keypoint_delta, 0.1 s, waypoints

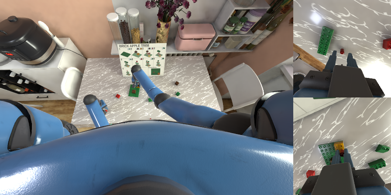R -76 804 458, 0 100 0, 99 0 -12, 14. L -360 807 224, 0 100 0, 80 0 60, 36. Base. Camera 857, 0 92 38, 100 0 0

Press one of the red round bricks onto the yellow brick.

R500501501514500497486500501 L500500500500501501500500500 B500499500
